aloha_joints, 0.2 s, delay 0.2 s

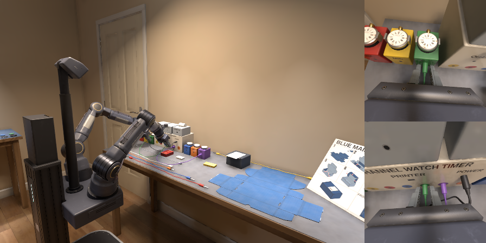R joints -14 53 14 71 -68 41 60, 698 -27 48, 64 1 -77, 1 -100 0, 24. L joints 7 43 18 79 -63 32 42, 698 202 47, 64 0 -77, 0 -100 0, 23. Torso joints 370. Base. Camera -456 -1138 560, 75 63 -20, 64 -77 1
[0.118, 0.749, 0.306, 1.373, -1.091, 0.563, 0.729, 0.21, -0.246, 0.929, 0.239, 1.235, -1.193, 0.713, 1.040, 0.22, 0.370, 0.000, 0.000, 0.000]

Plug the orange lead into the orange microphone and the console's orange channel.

[0.110, 0.728, 0.295, 1.399, -1.100, 0.556, 0.755, 0.22, -0.260, 0.913, 0.228, 1.259, -1.198, 0.719, 1.071, 0.22, 0.370, 0.000, 0.000, 0.000]
